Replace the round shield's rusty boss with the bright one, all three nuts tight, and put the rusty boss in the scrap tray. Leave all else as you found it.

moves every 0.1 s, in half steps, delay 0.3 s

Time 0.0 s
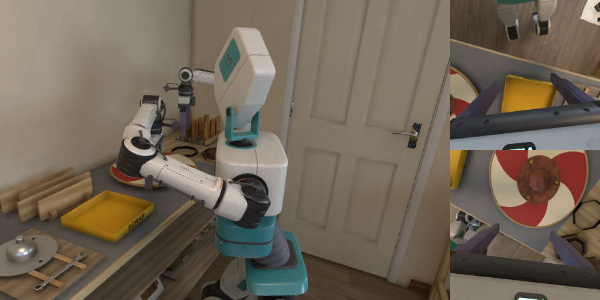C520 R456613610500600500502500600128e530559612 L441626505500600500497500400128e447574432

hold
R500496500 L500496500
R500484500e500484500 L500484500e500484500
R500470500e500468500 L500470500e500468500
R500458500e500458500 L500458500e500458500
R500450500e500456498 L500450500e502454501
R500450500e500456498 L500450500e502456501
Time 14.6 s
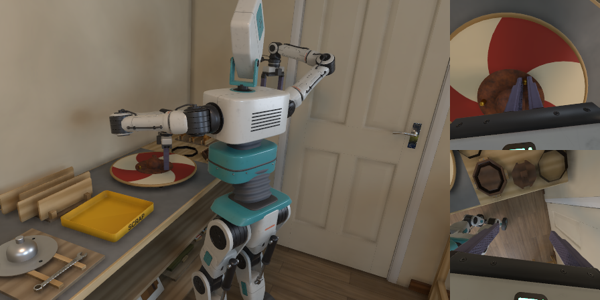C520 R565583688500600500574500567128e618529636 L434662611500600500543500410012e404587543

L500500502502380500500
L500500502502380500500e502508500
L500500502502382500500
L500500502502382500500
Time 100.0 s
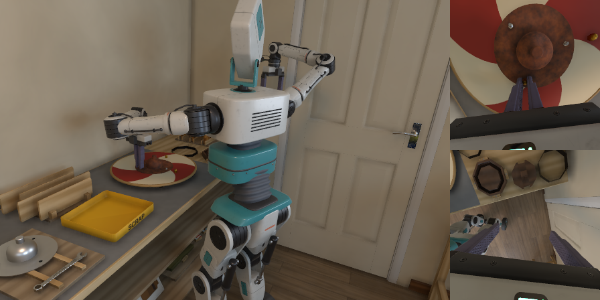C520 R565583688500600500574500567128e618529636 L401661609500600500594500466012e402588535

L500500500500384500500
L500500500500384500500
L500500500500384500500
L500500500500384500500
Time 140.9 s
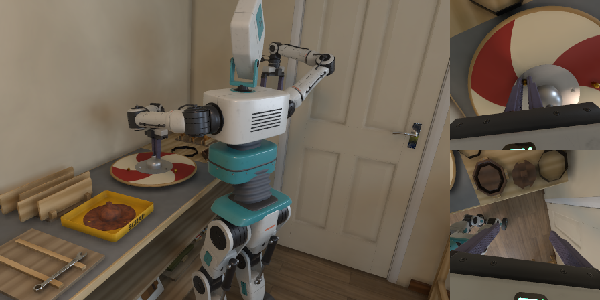C520 R565583688500600500574500567128e618529636 L416662638500600500565500424012e415586563

L498500499498614500500
L498500500500614502500
L498500500500616502500
L498500500500616502500
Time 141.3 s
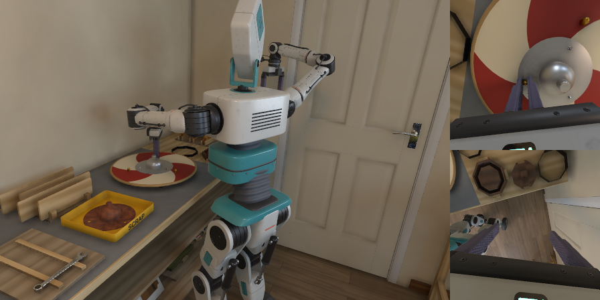C520 R565583688500600500574500567128e618529636 L416662638501600500483500401012e415585564

L498500500500616502500
L498500500500608502510
L498500500500568502508
L498500500500524502500
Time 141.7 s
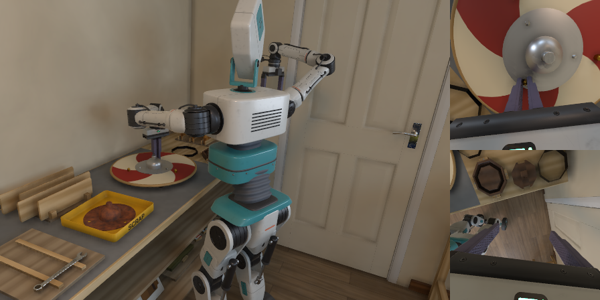C520 R565583688500600500574500567128e618529636 L416662638501600500420501440012e414585564

hold
L502500500500500500500
hold
hold
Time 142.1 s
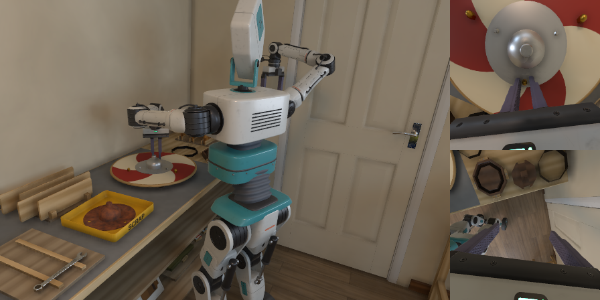C520 R565583688500600500574500567128e618529636 L416662638500600500403500478022e415584564

L500500502
hold
L500500500
hold
hold
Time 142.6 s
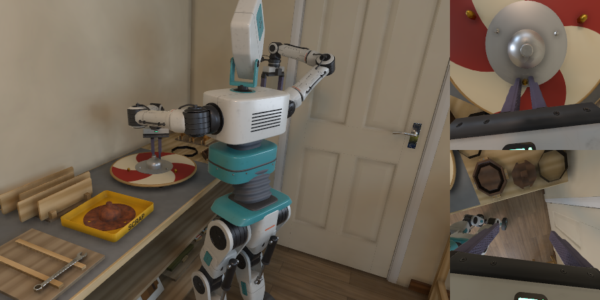C520 R565583688500600500574500567128e618529636 L416662638500600500403500478020e415584564

L500500500500452500500
L500500500500402500500
L500500500500386500500
L500500500500384500500
L500500500500384500500
L500500500502384500500
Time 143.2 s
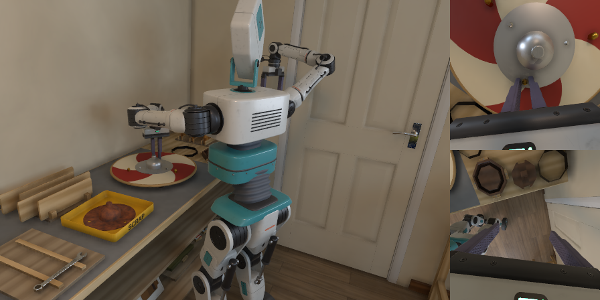C520 R565583688500600500574500567128e618529636 L416662638500600500417500445020e415585564

L500500500502384500500
L500502500500384500500
L500502500500384500500
L500500500500384500500
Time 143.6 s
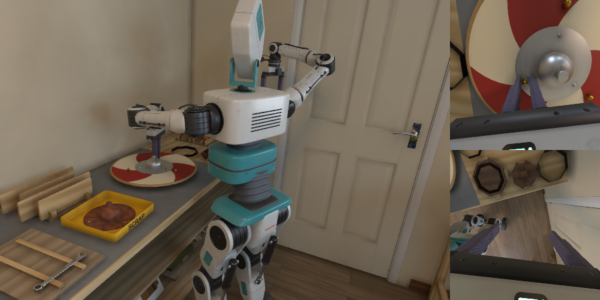C520 R565583688500600500574500567128e618529636 L416662638500600500499500400020e414585563

L500498500502384500500
L500500500502384500500
L500500500500384500500
L500500500500384500500
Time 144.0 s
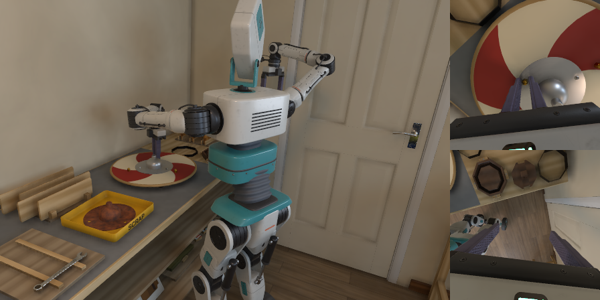C520 R565583688500600500574500567128e618529636 L416662638500600500569500427020e415586564

L500500500500384500500
L500500500500384500500
L500500500502384500500
L500500500502384500500
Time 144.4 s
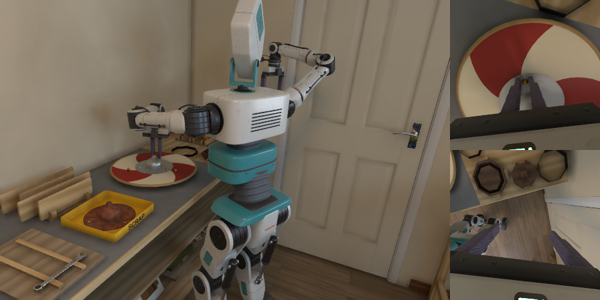C520 R565583688500600500574500567128e618529636 L416662638499600500599501517020e415587564

L500500500500384500500
L500500500500384500500
L500500500500386500500
L500500500500384500500
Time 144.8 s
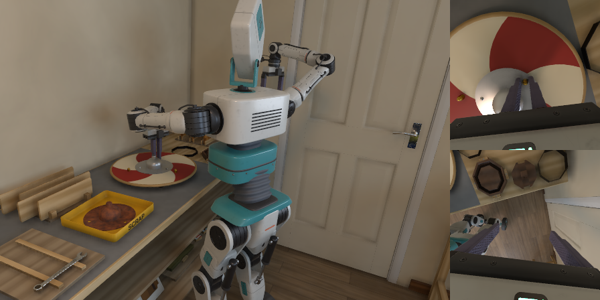C520 R565583688500600500574500567128e618529636 L416662638500600500560500580020e415588563

L500500500500384500500
L500500500500392498480
L500500500500432500500
L500500500500476500500
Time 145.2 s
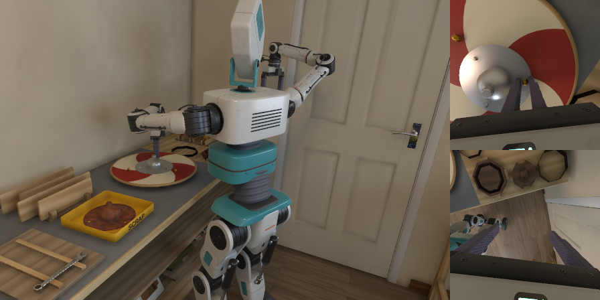C520 R565583688500600500574500567128e618529636 L416662638500600500466500594020e415590563

hold
hold
hold
hold
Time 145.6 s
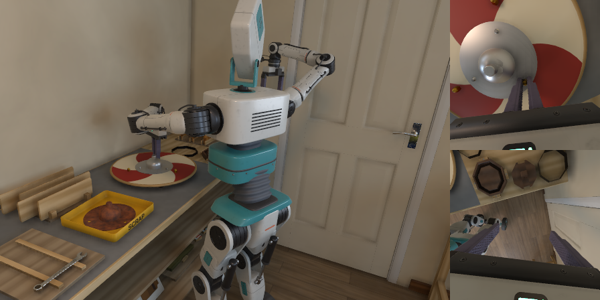C520 R565583688500600500574500567128e618529636 L416662638500600500432500573012e416590563

hold
L500500500500548500500
L500500500500598500500
L500500500500614500500
L500500500500614500500
L500500500500616500500
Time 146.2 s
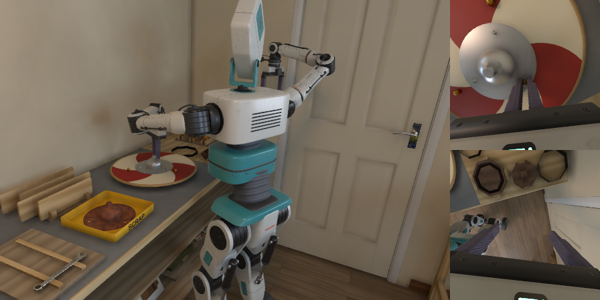C520 R565583688500600500574500567128e618529636 L416662638500600500443500582012e416590563

L500500500500616500500
L500500500500616500500
L500500500500616500500
L500500498500616500500
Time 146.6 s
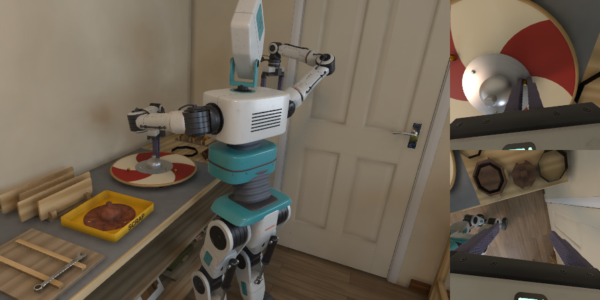C520 R565583688500600500574500567128e618529636 L416662638500600500536500593012e415588564

L500500498500616500500
L500500498500616500500
L500500498500616500500
L500500498500616500500
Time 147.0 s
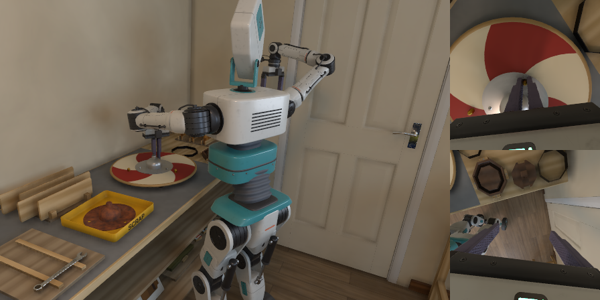C520 R565583688500600500574500567128e618529636 L416662638500600500590500543012e415588564

L500500498500616500500
L500500498500616500500
L500500498500616500500
L498500499500616500500
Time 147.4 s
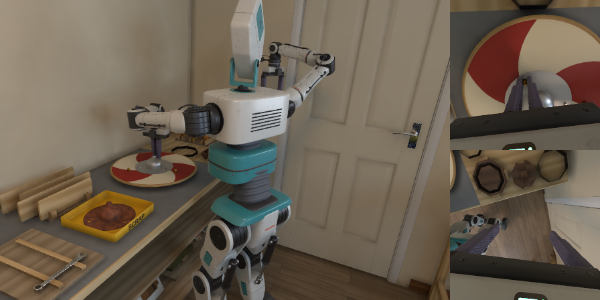C520 R565583688500600500574500567128e618529636 L416662638500600500591500458012e415587564

L498500499500616500500
L498500499500616502500
L498500500500616502500
L498500500500616500500
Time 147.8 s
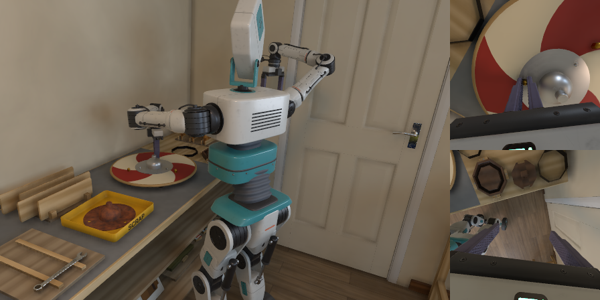C520 R565583688500600500574500567128e618529636 L416662638500600500526500404012e415586564

L498500500500616500500
L498500500500614500500
L498500500500606500510
L498500500500568500508
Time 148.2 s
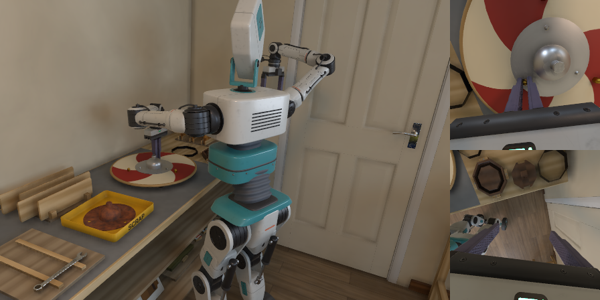C520 R565583688500600500574500567128e618529636 L416662638500600500443500418012e415585564

hold
L500500500500504500500
hold
hold
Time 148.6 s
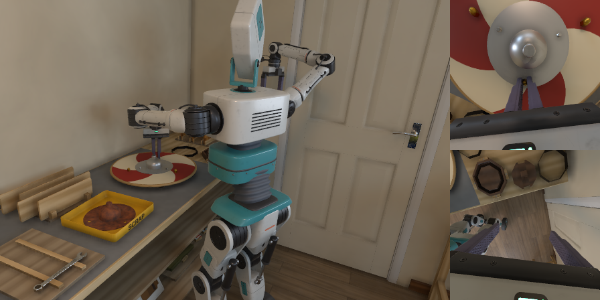C520 R565583688500600500574500567128e618529636 L416662638500600500403500476012e415584564

hold
hold
L500502500500452500500
L500500500500402500500
L500500500500384500500
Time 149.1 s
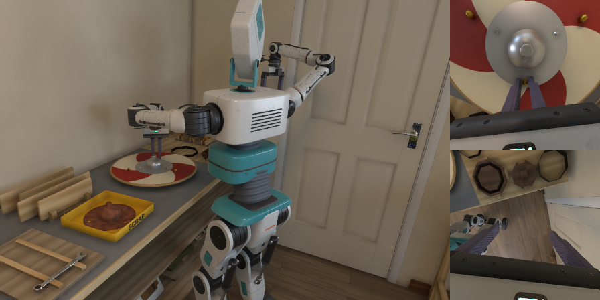C520 R565583688500600500574500567128e618529636 L416662638500600500403500478020e415584564

L500500500500384500500
L500500500500384500500
L500500500500384500500
L500500500500384500500
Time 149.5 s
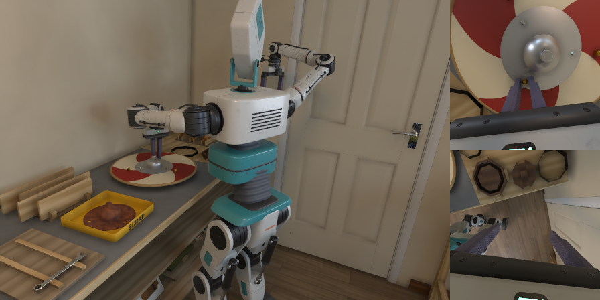C520 R565583688500600500574500567128e618529636 L416662638500600500430500428020e415585564

L500500500500384500500
L500500502500384500500
L500500502500384500500
L500500500502386500500
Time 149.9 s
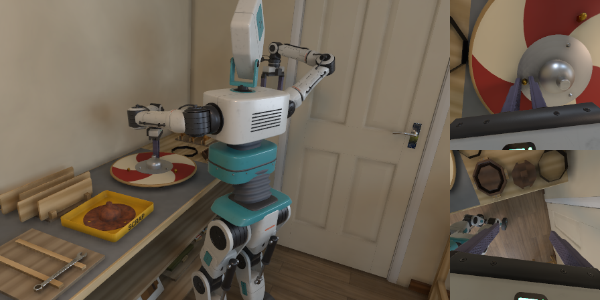C520 R565583688500600500574500567128e618529636 L416662638500600500510500401020e415586564

L500500500502386500500
L500500500500384500500
L500500500500384500500
L500500500500384500500
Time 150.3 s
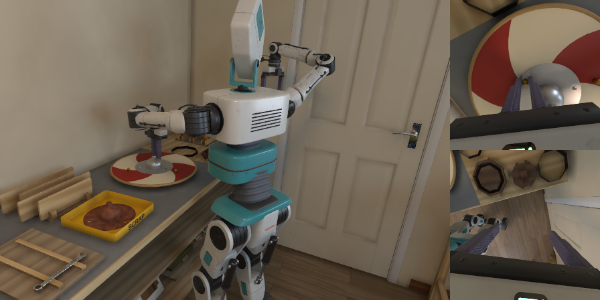C520 R565583688500600500574500567128e618529636 L416662638500600500583500444020e415586564

L500500498500384500500
L500500500500384500500
L500500500500384500500
L500500500500384500500
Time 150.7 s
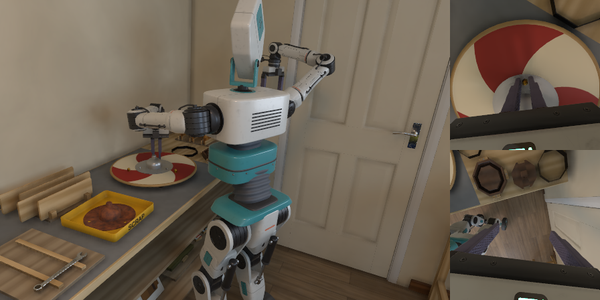C520 R565583688500600500574500567128e618529636 L416662638500600500593500537020e415588563

L500500500500384500500
L500500500500384500500
L500500500500384500500
L500502500500384500500
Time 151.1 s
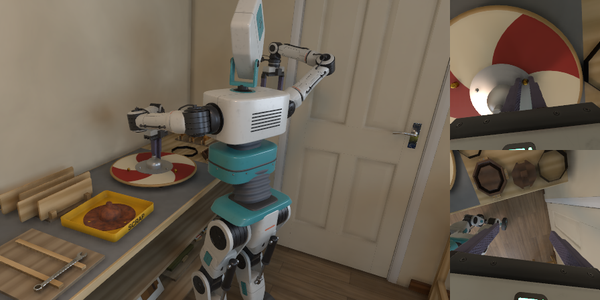C520 R565583688500600500574500567128e618529636 L416662638500600500531500595020e415589563

L500500500500392500480
L500500500500432500500
L500500500500476500500
hold
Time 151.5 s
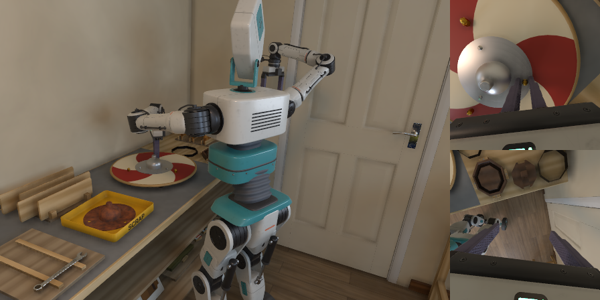C520 R565583688500600500574500567128e618529636 L416662638500600500448500585020e415590563

hold
hold
hold
hold
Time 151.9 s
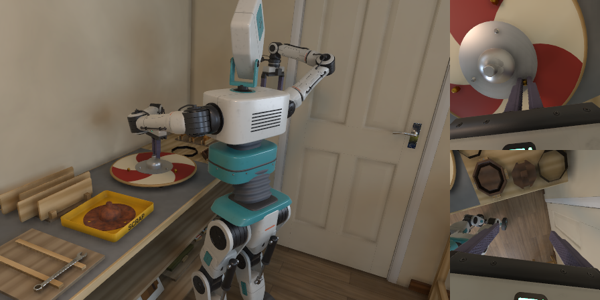C520 R565583688500600500574500567128e618529636 L416662638500600500432500573012e416590563

L500500500500548500500
L500500500500598500500
L500500500500614500500
L500500500500614500500
L502500500500616500500
L502500500500616500500
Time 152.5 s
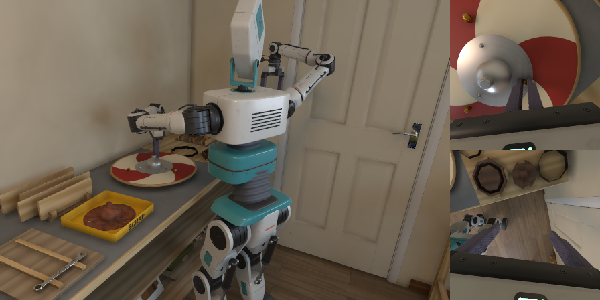C520 R565583688500600500574500567128e618529636 L416662638500600500482500598012e415589563

L502500500500616500500
L502500500500616500500
L500500498500616500500
L500500498500616500500
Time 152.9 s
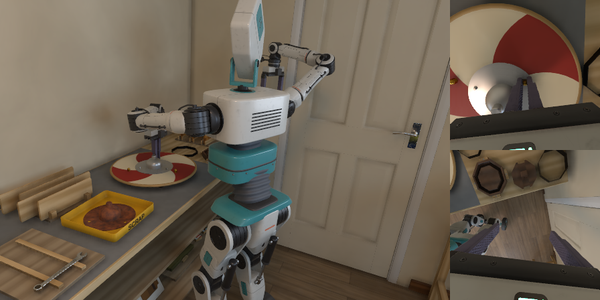C520 R565583688500600500574500567128e618529636 L416662638500600500564500577012e415588564

L500500498500616500500
L500500498500616500500
L500500498500616500500
L500500498500616500500
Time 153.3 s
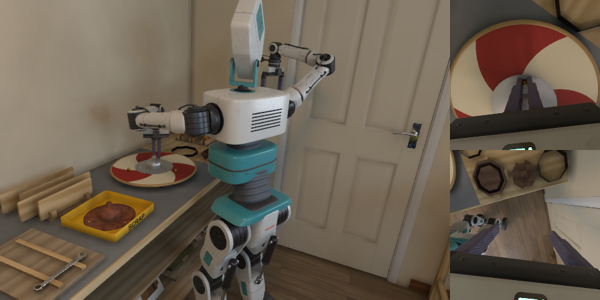C520 R565583688500600500574500567128e618529636 L416662638500600500600500501012e415587564

L500500498500616500500
L500500498500616500500
L498500499500616502500
L498500499500616502500
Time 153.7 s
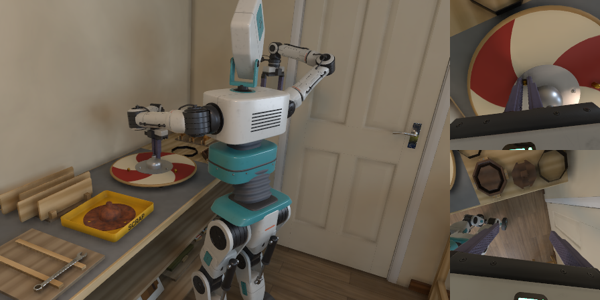C520 R565583688500600500574500567128e618529636 L416662638500600500573500431012e415586564

L498500499500616500500
L498500500500616502500
L498500500500616502500
L498500500500616502500
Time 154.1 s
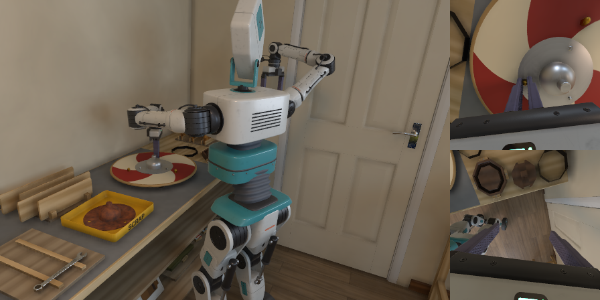C520 R565583688500600500574500567128e618529636 L416663638501600500483500401012e415585564

L498500500500616502500
L498500500500608502510
L498500500500566502508
L498500500500524500500
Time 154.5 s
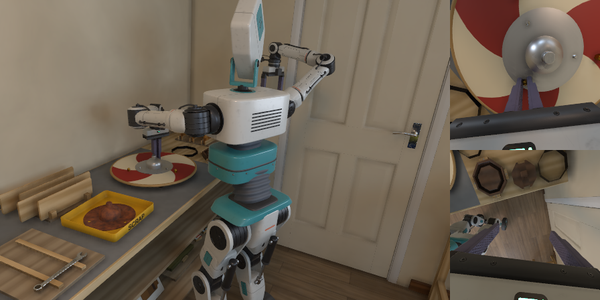C520 R565583688500600500574500567128e618529636 L416663638501600500414500450012e415585564

hold
hold
hold
hold
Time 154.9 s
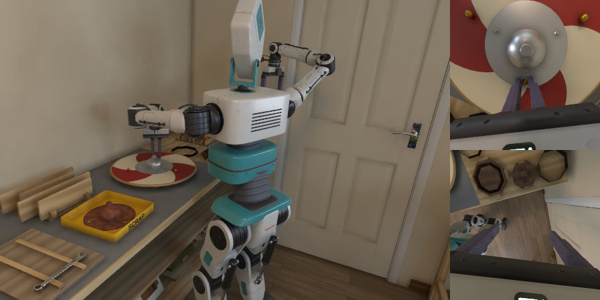C520 R565583688500600500574500567128e618529636 L416663638501600500402501478022e415585564

hold
L500500500500452500500
L500500500500402500500
L502500500500384500500
L502500500500384500500
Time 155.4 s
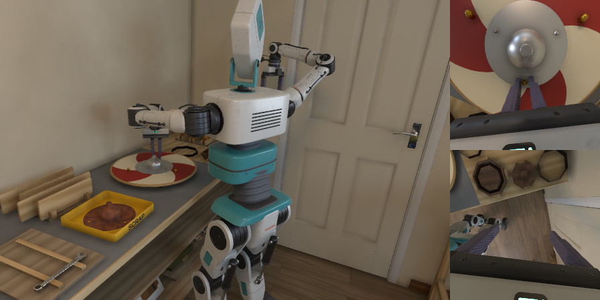C520 R565583688500600500574500567128e618529636 L416663638500600500407500464020e415585564

L500500500500384500500
L500500500500384500500
L500500500500384500500
L500500500500384500500
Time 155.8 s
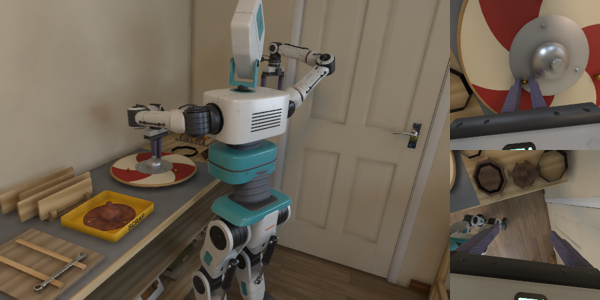C520 R565583688500600500574500567128e618529636 L416662638500600500457500410020e415585564

L500500500500384500500
L500500502502384500500
L500500502502386500500
L500500500500386500500
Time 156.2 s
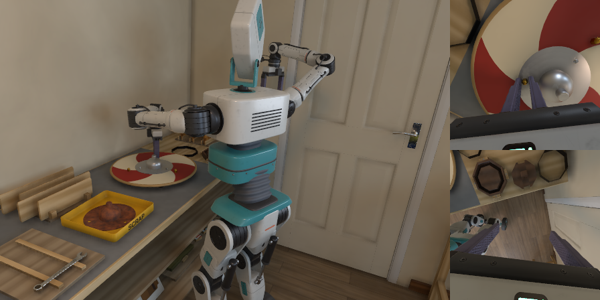C520 R565583688500600500574500567128e618529636 L416662638500600500542500409020e415586564

L500500500500384500500
L500500500500384500500
L500500498500384500500
L500500500500384500500
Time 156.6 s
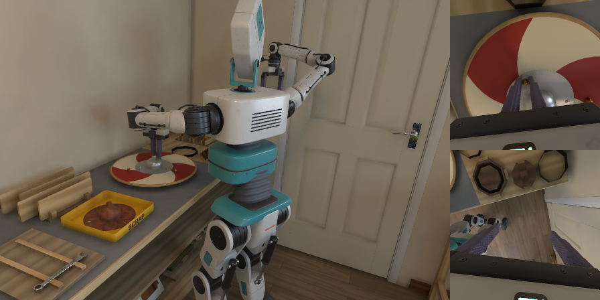C520 R565583688500600500574500567128e618529636 L416662638500600500599500484020e415587564

L500500500500384500500
L500500500500384500500
L500502500500384500500
L500500500500384500500
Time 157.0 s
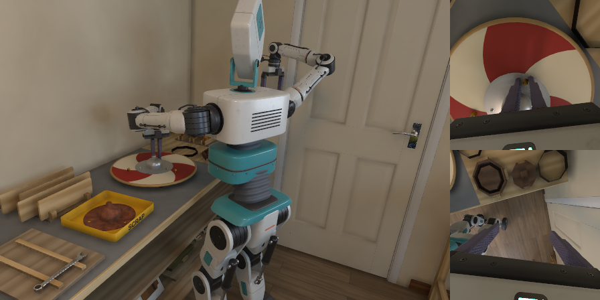C520 R565583688500600500574500567128e618529636 L416662638500600500576500565020e415588564

L500500500500384500500
L500500500500384500500
L500500500500384500500
L502500500500392500480
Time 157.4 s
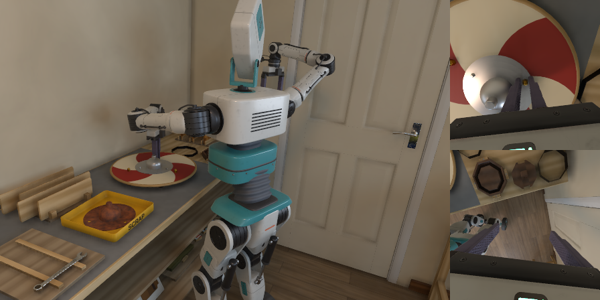C520 R565583688500600500574500567128e618529636 L416662638500600500499500600020e415589563

L502500500500432500500
hold
hold
hold
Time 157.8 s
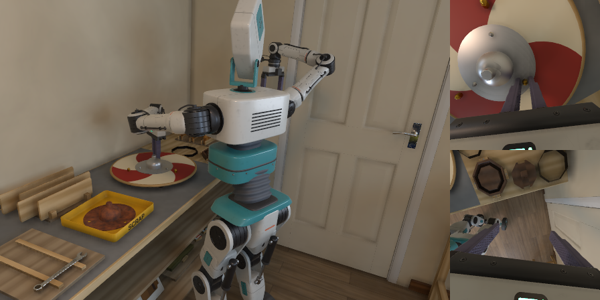C520 R565583688500600500574500567128e618529636 L416663638500600500435500576020e415590563

L500500500500500500500
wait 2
L500500500500550500500
L500500500500598500500
L500500500500616500500
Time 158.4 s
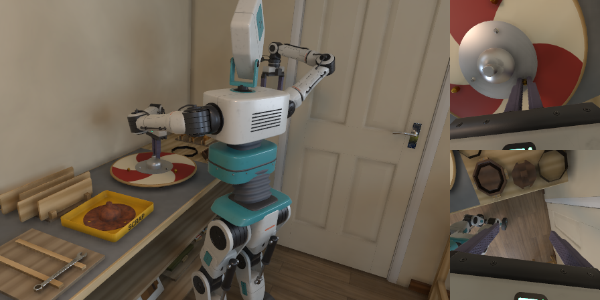C520 R565583688500600500574500567128e618529636 L416663638500600500432500573012e415590563

L500500500500618500500
L500500500500618500500
L500500500500618500500
L500500500500618500500
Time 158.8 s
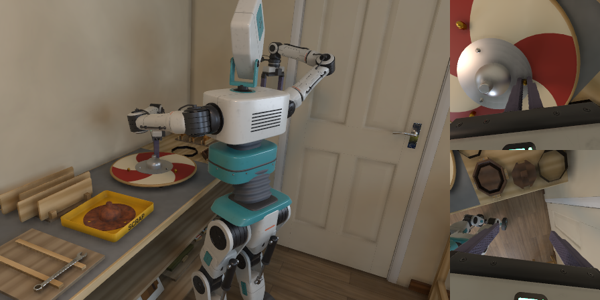C520 R565583688500600500574500567128e618529636 L416663638500600500494500600012e415589563

L500500500500618502500
L500500500500618502500
L500500500500618500500
L500500500500618500500
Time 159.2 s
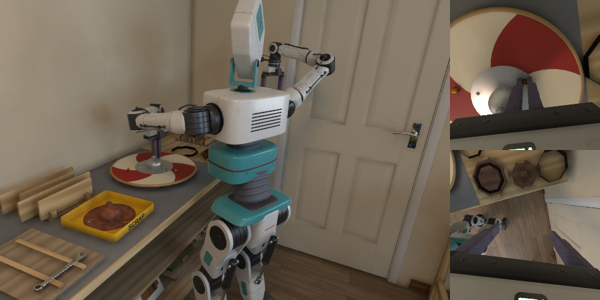C520 R565583688500600500574500567128e618529636 L416663638500600500566500575012e415588564

L500500500500618500500
L500500500500618500500
L500500500500618502500
L500500500500618502500
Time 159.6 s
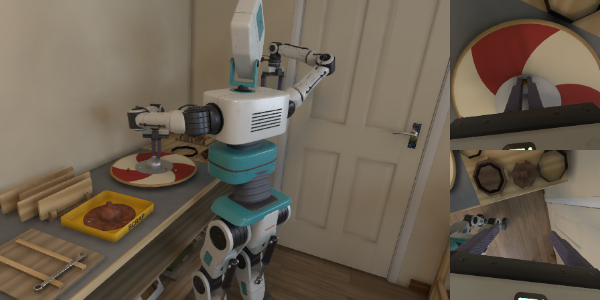C520 R565583688500600500574500567128e618529636 L416663638500600500599500485012e415587564

L500500500500618500500
L500500500500618500500
L498500500500620500500
L498500500500620500500
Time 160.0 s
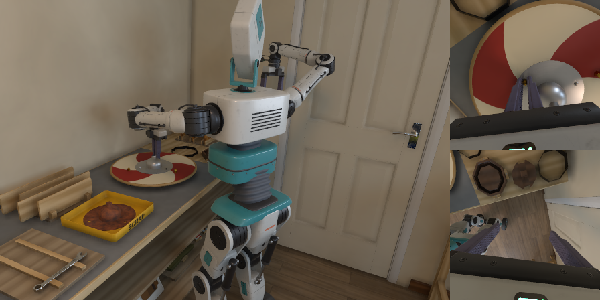C520 R565583688500600500574500567128e618529636 L416663638500600500560500420012e415586564

L498500500500618502500
L500500500500616502500
L500500500500610500500
L500500500500570500500
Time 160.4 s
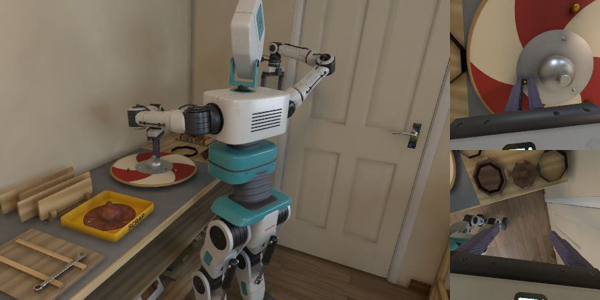C520 R565583688500600500574500567128e618529636 L416663638500600500475500403012e415585564

L500500500500528500500
hold
hold
L500500500500504500518
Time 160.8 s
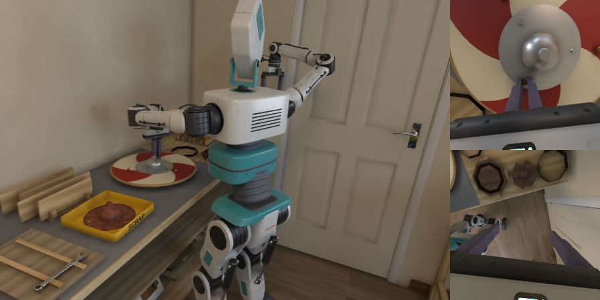C520 R565583688500600500574500567128e618529636 L416663638501600500418500443012e415585564

hold
hold
hold
hold
hold
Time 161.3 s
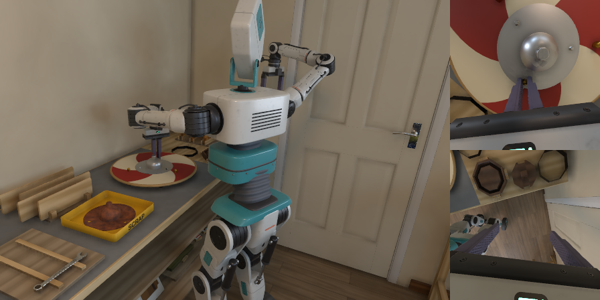C520 R565583688500600500574500567128e618529636 L416663638500600500417500445012e415585564

L500498500500496500500
L500490500500478500500
L500478500500456500500
L508470498500428500500
